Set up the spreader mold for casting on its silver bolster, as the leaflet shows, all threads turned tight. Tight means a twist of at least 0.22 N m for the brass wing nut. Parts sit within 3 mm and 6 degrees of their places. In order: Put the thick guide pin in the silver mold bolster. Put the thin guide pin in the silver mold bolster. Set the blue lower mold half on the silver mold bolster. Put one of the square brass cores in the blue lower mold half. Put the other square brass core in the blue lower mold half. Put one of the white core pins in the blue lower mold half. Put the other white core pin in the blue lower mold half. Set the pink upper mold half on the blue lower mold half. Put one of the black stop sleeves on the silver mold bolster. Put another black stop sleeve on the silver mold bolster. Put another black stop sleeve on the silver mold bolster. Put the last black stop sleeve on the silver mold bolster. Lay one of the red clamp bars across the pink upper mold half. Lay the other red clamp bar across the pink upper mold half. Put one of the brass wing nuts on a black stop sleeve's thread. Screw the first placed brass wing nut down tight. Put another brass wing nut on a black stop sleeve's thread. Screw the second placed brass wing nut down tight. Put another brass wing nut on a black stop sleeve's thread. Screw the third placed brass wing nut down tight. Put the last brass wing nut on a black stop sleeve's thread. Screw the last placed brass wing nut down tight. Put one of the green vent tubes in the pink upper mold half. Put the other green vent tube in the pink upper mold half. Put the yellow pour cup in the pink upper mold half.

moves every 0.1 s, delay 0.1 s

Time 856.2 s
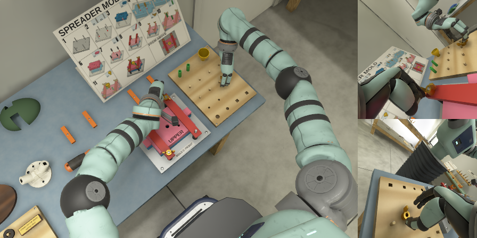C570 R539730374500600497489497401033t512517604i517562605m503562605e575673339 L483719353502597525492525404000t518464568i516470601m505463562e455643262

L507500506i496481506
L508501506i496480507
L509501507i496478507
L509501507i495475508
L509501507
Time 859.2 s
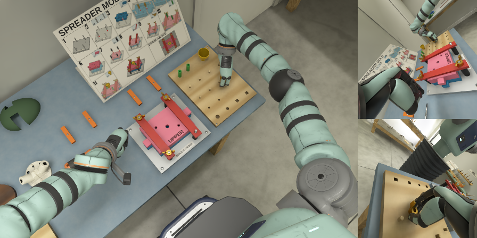C570 R539737375500600498489498401010t512528604i518552605m503549605e571675338 L456704300501600505473505404000t518463568i515461604m505463562e426608227

L485497469496504501500
R500496498 L490501480497502501500
R500489498t502511497 L495501490
R497483494500503500500
R490481480500509501500t501511496i499490496
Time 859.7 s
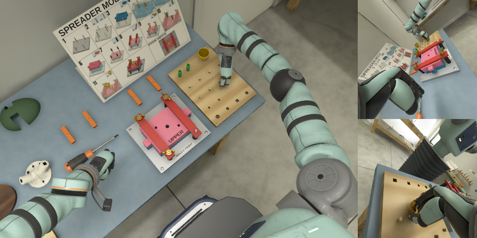C570 R539734375500600498488498401010t513528604i518552605m503548605e575674339 L450703289500600500469500405000t518463568i515461604m505463562e426604221

R485480467500515501500t501513495i499489496 L501499498
R482480460500518500500
R480482458499519501500
R479483458499519501500t502513496
R479483459499519501500
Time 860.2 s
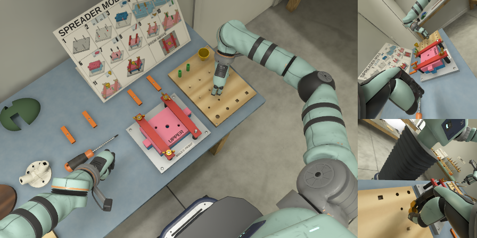C570 R530725357499600499460499408009t513528604i517552605m503548604e595675335 L451703289500600500469500405000t518463568i515461604m505463562e426604221

R479483459498519501500
R480483459498520501500
R480483459499520502500
R479483458499519502500
R479484458499519501500
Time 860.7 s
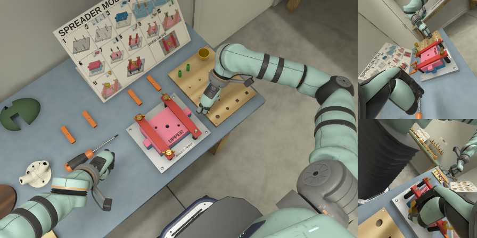C570 R519716335498600499430498429010t513528604i517552605m503548604e603674332 L451703289500600500469500405000t518463568i515461604m505463562e426604221

R481488463499517501500
R487498475499512501500
R493506486500506501500
R498504493500502501500
R500500497
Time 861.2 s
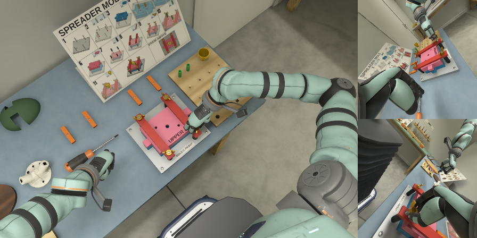C570 R512715322498600499416498446010t513528604i517552605m503548604e603676332 L450703289500600500469500405000t518463568i515461604m505463562e426604221

hold
hold
R500499500499500500500
R500501501498500499500
hold
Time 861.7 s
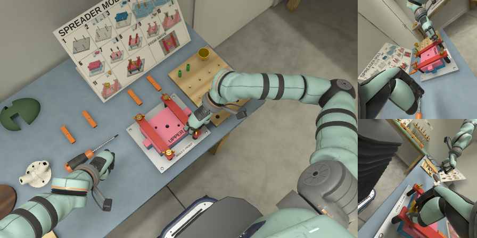C570 R512716322498600497416497446010t513528604i517552605m503548604e603676332 L451703289500600500469500405000t518463568i515461604m505463562e426604221

R500501499
R501502499
R501502499
R500503499
R500504499500503500500
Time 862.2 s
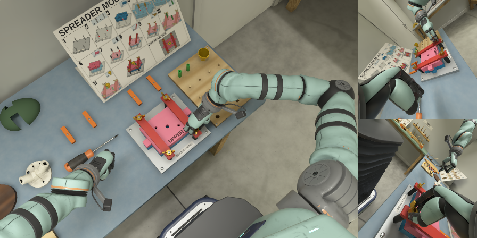C570 R512718322498600497416497446010t513528604i517552605m503548604e603677331 L451703289500600500469500405000t518463568i515461604m505463562e426604221

R500503499500515500500
R501500499501528500500
R501499499501538500500
R501500498500542500500e511508491
R500499498500536501500
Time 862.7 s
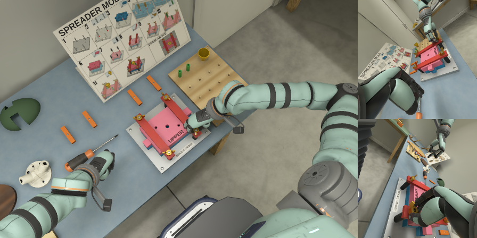C570 R512719322498600499400498497009t511528604i517551605m503548604e609678328 L451703289500600500469500405000t518463568i515461604m505463562e426604221

R500498499501527501500
R500498499501515501500
R500499498500505500500t504510497i500492497m500498499
Rt504508498i500493498m500499500
hold
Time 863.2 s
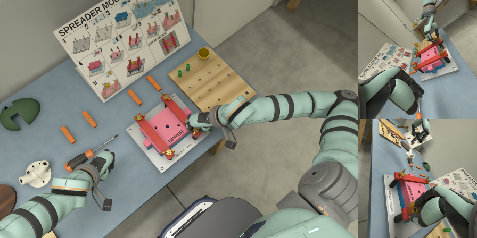C570 R512718322497600499403497522010t511528604i518551605m503548605e609681326 L451703289500600500469500405000t518463568i515461604m505463562e426604221

Rt503507498i500494498
R500498499t501503499i500498499m500499499
Rt500499500i500501500m500500499
R500498498t500499500m500501500
Rt500498500i499502500m500502500
R500497499t500498500i500502500m500503500
R500495499t501494500i500506500m500508500
R500489499t501489500i500511500m500513500
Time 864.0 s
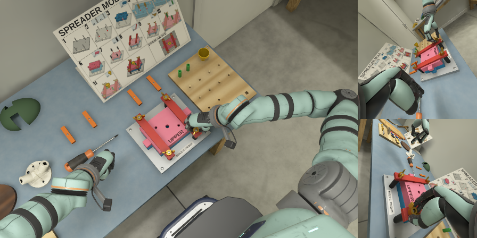C570 R512718322497600499402497522018t511524604i518555605m503553604e609681327 L451703289500600500469500405000t518463568i515461604m505463562e426604221

R500482501t502490500i500510500m500513500
R498480511i500507500
R495483522m500504500
R494489524
R495496520
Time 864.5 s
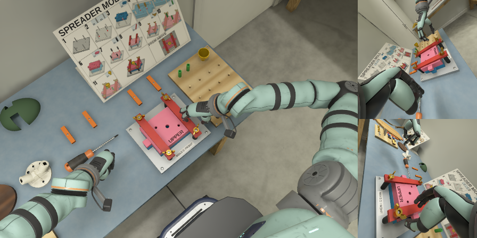C570 R510710330497600499402497522039t512514604i518565605m503565605e607674331 L451703289500600500469500405000t518463568i515461604m505463562e426604221

R498499511
hold
hold
hold
Rm500500501
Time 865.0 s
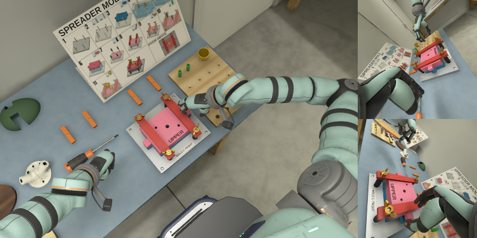C570 R509710333497600499402497522039t512514604i518565605m503565605e607674331 L451703289500600500469500405000t518463568i515461604m505463562e426604221

Rt500497501i499504501m500497499
Rt500490501i498511501m501486491
Rt500482501i496518500m501475476
Rt500481499i496518498m502476464
Rt500485498i497513497m501487470
Rm501496482
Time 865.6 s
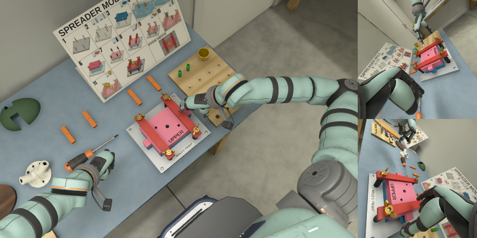C570 R509710333497600499402497522055t512495605i514585605m504538575e607674331 L451703289500600500469500405000t518463568i515461604m505463562e426604221

Rm500499493
Rm500499497
hold
hold
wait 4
R499496506t500505501i500489502 L506495501
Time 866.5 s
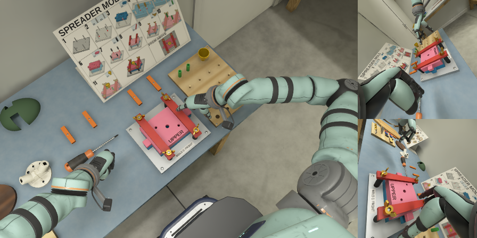C570 R509710333497600499402497522061t512489603i513589603m505536563e607674331 L451703289500600500469500405000t518463568i515461604m505463562e426604221

R497495515t500510501i500484502 L513492505500499500500
R494503528500499500500t500513501i500484501e490505502 L526495511500497500500
R491512540t500513500i500488500e485511502 L538500516500496500500
R489515547501499500500t500512500i500488500e481511503 L544503519500495500500
R489516548501499500500t500512500i500488500e478510504 L546504519500495500500e516512532
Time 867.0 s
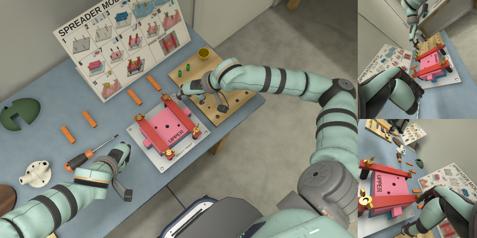C570 R505714350497600499402498520034t512506604i513568605m505536563e601677332 L466702296499600499474499403000t518463568i515461604m505463562e430606231

R490516548501499500500t500512500i500495500e474510505 L547504519501495499500e521511534
R490516547501499500500t500510500i500495500 L547503519501495499500e524511533
R489516546501499500500t500501500i500495500m500500499 L546503519501495500500e528510532
R490515543501499500500t500499500i500498500 L545504518501496500500e533509531
R493514531t501500500i500499500 L546504518501496500500e536509529
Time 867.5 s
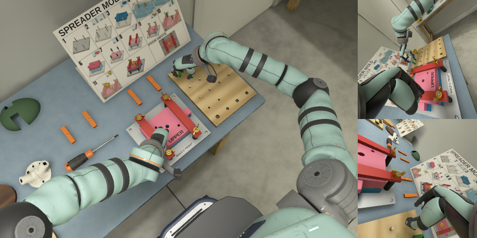C570 R500723376497600498402498517019t512516605i513559605m505536562e585681335 L492706307500600499483499401000t518463568i515461604m505463562e446611249

R496512517t501506499i501495499 L545503519501495500500e538509526
R498507507t500502500i499500500m500500501 L544503518501495500500e540510523
Rt500503500i500498500 L540504516501496500500e538511519
Ri499502500 L527507511501497499500e525512513
Rt500501500 L513509505e512512508
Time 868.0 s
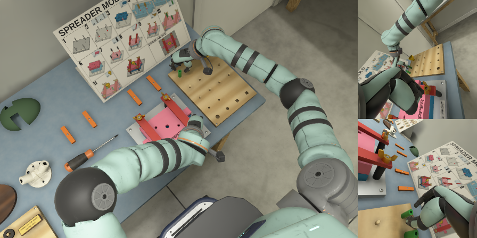C570 R499727382497600499402498518015t513519604i513558605m505536563e580682335 L513709317500600499491499400000t518463568i515461604m505463562e466616261

L503506501e504508504
Ri500501500 Le500505502
R500498499
hold
L501500499
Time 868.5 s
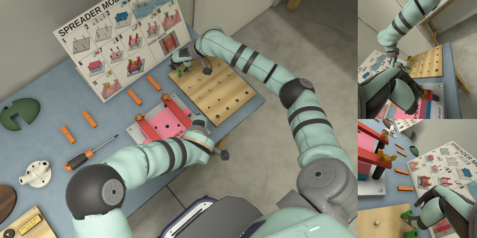C570 R498727382497600499402498518015t513520604i513559605m505536563e580682335 L514711317500600499491500400000t518463568i515461604m505463562e466618262

L501505500
L501510500
L500509500
L498506498501500501500
L491503494
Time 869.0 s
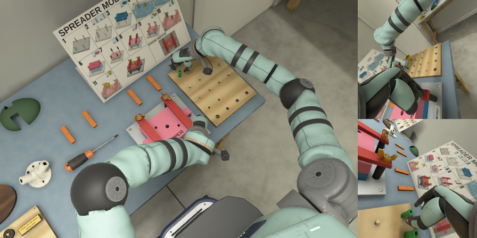C570 R498727382497600499402498518015t513520604i513559605m505536563e580682335 L514715318500600500491500400000t518463568i515461604m505463562e467622263

L485501491
L482500497
L483499506
L488498513
L495498517
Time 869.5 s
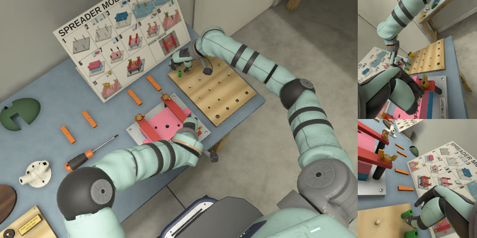C570 R498727381497600499402498518015t513520604i513559605m505536563e580682335 L506716319500600500491500400000t518463568i515462604m505463562e461622261

L505499516
L512499513
L517499506
L519499498i499497501
L517499490i499497501e501507502
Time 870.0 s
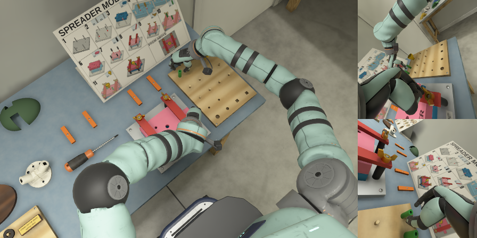C570 R498727382497600499402498518015t513520604i513559605m505536563e580682335 L512716325499600500491500400000t518463568i515461604m505463562e468624264

L512498483i499497501
L504498479
L496499479i500502499
L489500484i500503499
L482499490i500503499
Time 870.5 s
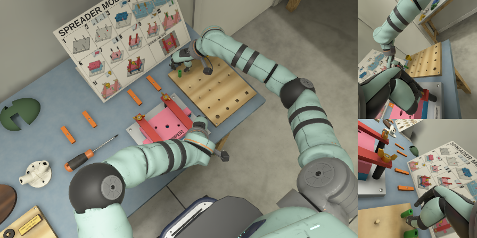C570 R499727382497600499402497518015t513520604i513559605m505536563e580682335 L513716317499600501491501400000t518463568i514455606m505463562e463624263

L480499499i500503499
L481499508i500503499
L488499515
L496499517i500502500
L505499516
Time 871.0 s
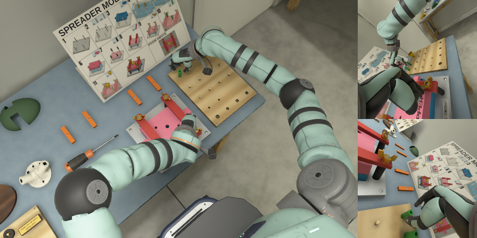C570 R498727381497600499402498518015t513520604i513559605m505536563e580682335 L506716322499600500491500400000t518463568i515463604m505463562e460625262

L512499513
L517498505e518501505
L519498497i500499500
L517498489
L512499483i499499500
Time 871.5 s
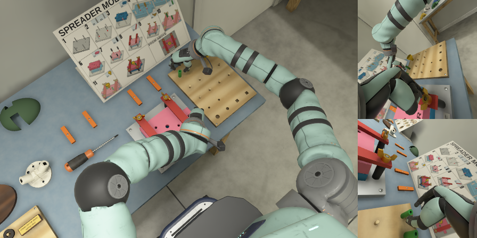C570 R498727382497600499402498518015t513520604i513559605m505536563e580682335 L514716324499600500491500400000t518463568i515461604m505463562e467625264

L503499479i499499501
L495499479
L487499484i500499500
L482499491
L481499500i499500500
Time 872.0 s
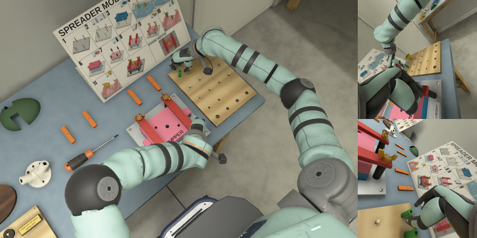C570 R499727382497600499402498518015t513520604i513559605m505536563e580682335 L511717316500600501491500400000t518463568i514459605m505463562e461624262

L483499508i499498501
L489499515i499499501
L497499518i500501500
L506498516i500501500e515501505
L513498512e519501506
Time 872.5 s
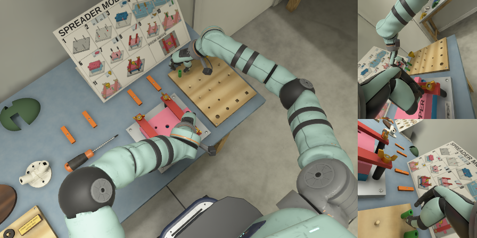C570 R498727382497600499402498518015t513520604i513559605m505536563e580682335 L507717324499600500491500400000t518463568i515462604m505463562e463625263

L517498505i499498501
L519499497
L516499488i499498501
L511499482
L503499479
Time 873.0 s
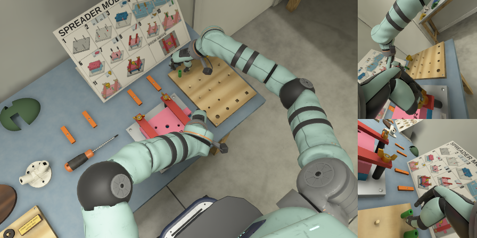C570 R498727382497600499402498518015t513520604i513559605m505536563e580682335 L515717322499600500491500400000t518463568i514457605m505463562e468625264

L494499480
L487499485
L482499491i500504499
L481499500
L483499509e496498498
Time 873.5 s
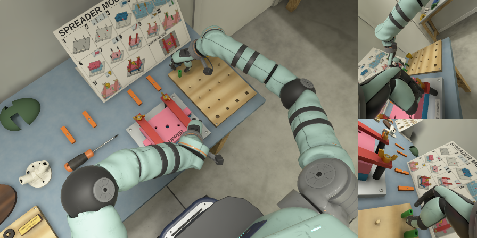C570 R498727381497600499402498518015t513520604i513559605m505536563e580682335 L509717317499600500491500400000t518463568i515461604m505463562e460624262

L490498515
L498498518
L507498516
L513499511i499496501
L517499503
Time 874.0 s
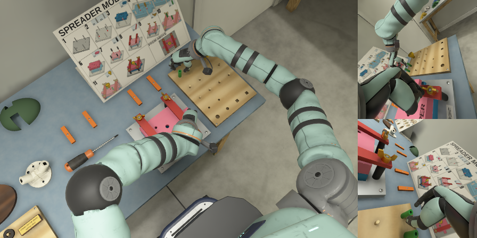C570 R498727382497600499402498518015t513520604i513559605m505536563e580682335 L509717325499600500491500400000t518463568i515463603m505463562e465625263

L519499496
L516499488
L511498482i500499501
L502498479e497495498
L494499480i500502500
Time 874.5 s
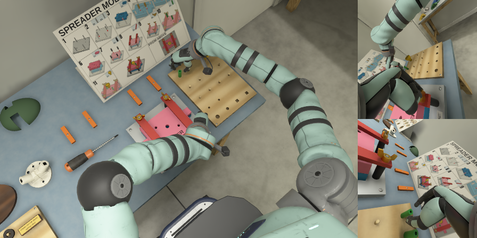C570 R499727382497600499402498518015t513520604i513559605m505536563e580682335 L515717320499600501491500400000t518463568i514453606m505463562e467624264

L492501486506500499500i500503499
L492502492512500499500i500504499
L490501496514500499500i500505498
L488501498514500499500i500505498
L488501502511499499500i500504499
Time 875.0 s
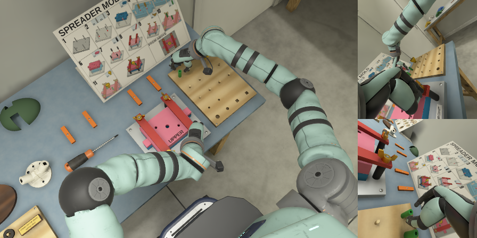C570 R498727382497600499402498518015t513520604i513559605m505536563e580682335 L511718317501598519491519402000t518463568i515461604m505463562e456631262

L488501505507499499500i499500500
L492500504i500499500
Li499497501
Li499495502
Li498494503
L496499501i498493503
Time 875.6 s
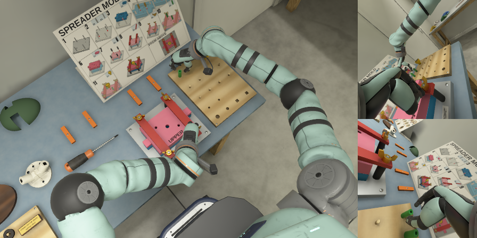C570 R499727381497600499402497518015t513520604i513559605m505536563e580682335 L509718318502597525492525404000t518463568i516466602m505463562e453634261

L496499503i498492503
L496499505501500500500i499493502
L495499507i498491503
L495500510i498490503
L496501512i498489503e505500502
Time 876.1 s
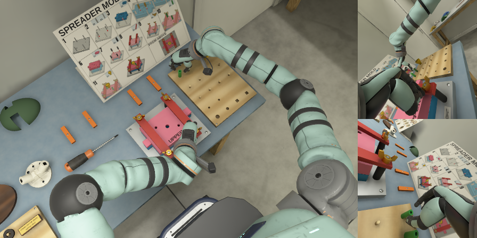C570 R498727381497600499402497518015t513520604i513559605m505536563e580682335 L508719320502597526492526404000t518464568i516467602m505463562e453635261

L497501514i497487504
L497501512i497485505
Li497483505
Li496481506
Li496480506
L498500507i496479506
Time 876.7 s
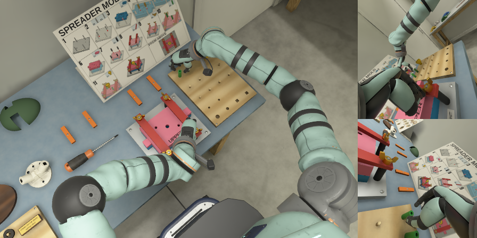C570 R498727381497600499402497518015t513520604i513559605m505536563e580682335 L507719322502597526491526404000t518465568i516470601m505463562e454635261

L499497498498499501500i496477506
L501494489496499501500i495476506
L501494491i496480504
Li497484503
L500496498500500500500
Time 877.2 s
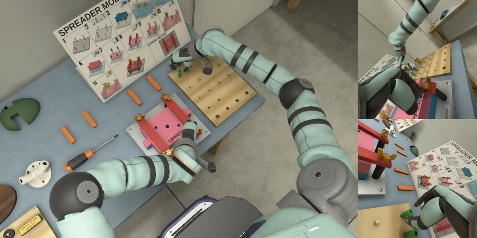C570 R498728382497600499402498518015t513520604i513559605m505536563e580682335 L508718318502597522492522403000t518463568i514457605m505463562e454632261

hold
Li498489501
R500500499t500502500i500498500 L499496501
R500504498500499500500t500505500i500496500 L498489500
R500508497i500496500 L493481498500501500500i498491501e498481495
